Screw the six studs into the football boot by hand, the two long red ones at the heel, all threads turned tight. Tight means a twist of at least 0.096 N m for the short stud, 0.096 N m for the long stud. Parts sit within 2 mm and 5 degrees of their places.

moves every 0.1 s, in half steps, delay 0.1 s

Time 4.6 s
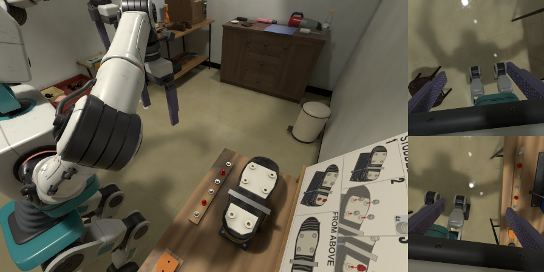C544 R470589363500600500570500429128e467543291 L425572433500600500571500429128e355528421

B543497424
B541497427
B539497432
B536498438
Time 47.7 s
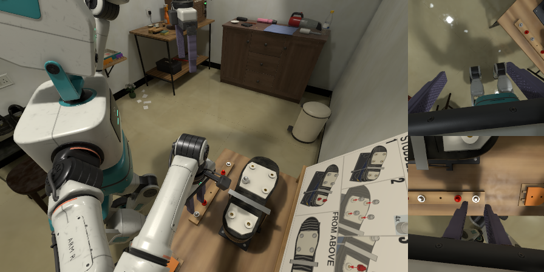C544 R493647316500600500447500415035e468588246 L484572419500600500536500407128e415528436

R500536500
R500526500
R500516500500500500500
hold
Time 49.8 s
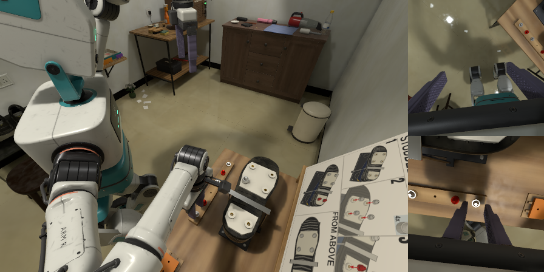C544 R493652316500600500448500414035e465576247 L484572419500600500536500407128e415528436

R501518498e504516497
R501524498e506524496
R500528500e506524496
R500528500e505522498
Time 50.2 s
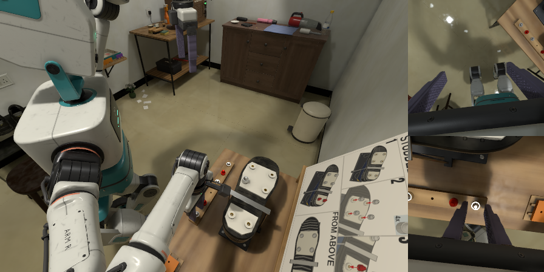C544 R493657316500600500448500414035e467580246 L484572419500600500536500407128e415528436

R500520500e502518496
R500510500500500500478e503514499
R500504500e501506498
R500502500e500498500
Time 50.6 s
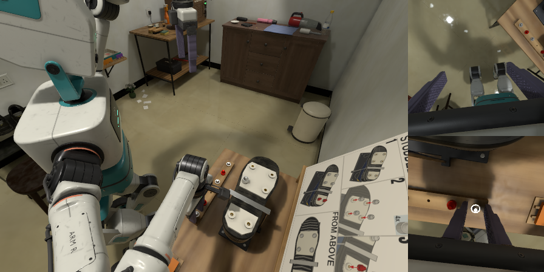C544 R493660316499600500448500414035e467583246 L484572419500600500536500407128e415528436

hold
hold
hold
R500498500
R500486500500500500492
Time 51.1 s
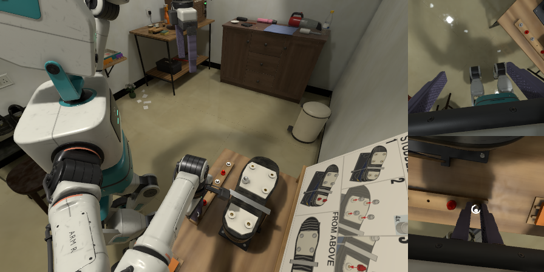C544 R493660316499600500448500414018e467583246 L484572419500600500536500407128e415528436

R502470501e499510497
R500444500
R500420500500500500500
R500402500500496500500
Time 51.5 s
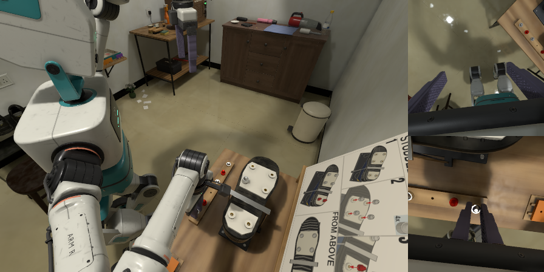C544 R494651316500600500448500414018e466583245 L484572419500600500536500407128e415528436

R500396500500494500500
R506394501500490500500
R513396500499486502500e507450522
R534406504497486501500e512444529
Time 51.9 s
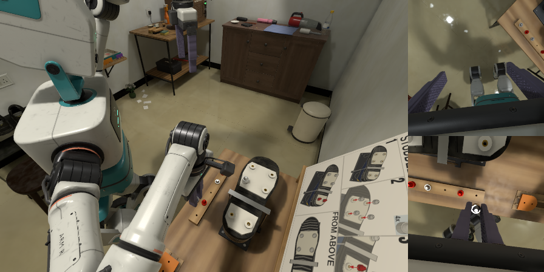C544 R494627316500600501454501411018e467575248 L484572419500600500536500407128e415528436

R557420507498486499500e519448537
R581446508500486500500e526458541
R598474510500486500500e533466546
R607492510499486497500e537474550
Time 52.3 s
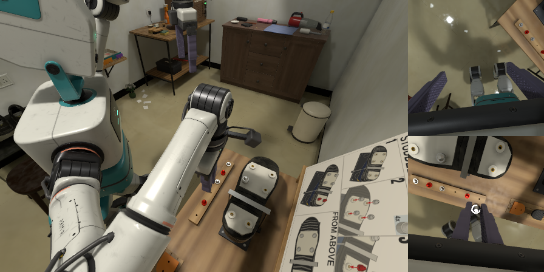C544 R511612318499600501465500406018e472565257 L484572419500600500536500407128e415528436

R609500511499486497500e540482554
R609502511499486497500e541486559
R607504510499486497500e541490564
R597508509500486496500e537496559
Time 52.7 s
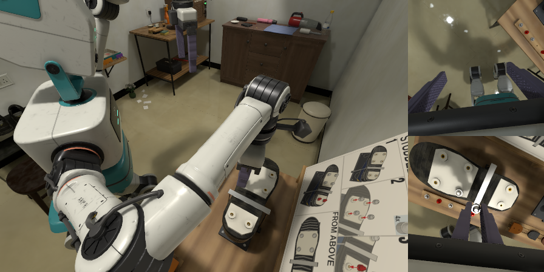C544 R535612320498600500475500403018e482562271 L484572419500600500536500407128e415528436

R580514507500486496500
R548522502499488497500
R521526499499492497500
R507516499499496497500
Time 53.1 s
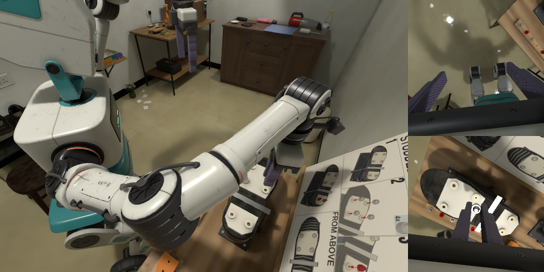C544 R546615321499600500483500401018e487563278 L484572419500600500536500407128e415528436

hold
hold
R500502500
hold
R500506500
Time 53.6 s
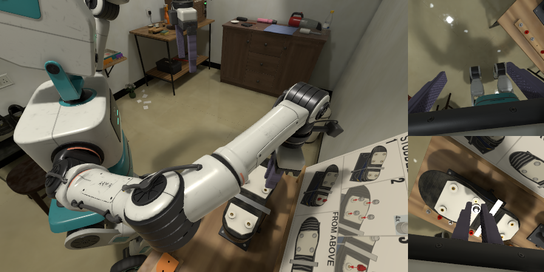C544 R546616321500600500484500401018e487563278 L484572419500600500536500407128e415528436

R500510500
R500512500
R500512500
R500510500
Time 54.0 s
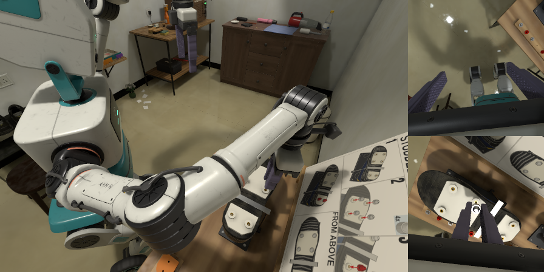C544 R546618321500600500484500401018e487564277 L484572419500600500536500407128e415528436

R500510500
R500512500
R500512500
R500510500
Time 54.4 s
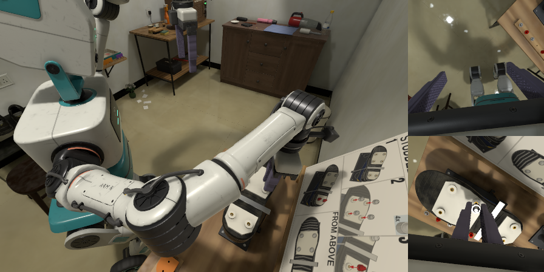C544 R546621321500600500484500401018e487565276 L484572419500600500536500407128e415528436

R500510500
R500512500
R500512500
R500510500
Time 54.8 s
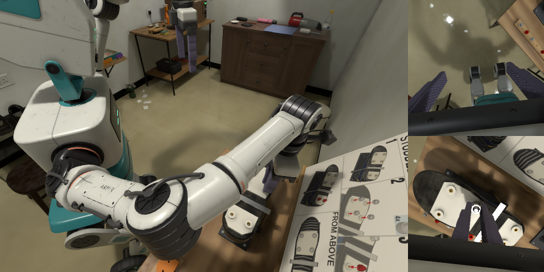C544 R546623321500600500484500401018e487566276 L484572419500600500536500407128e415528436

R500510500
R500512500
R500512500
R500510500
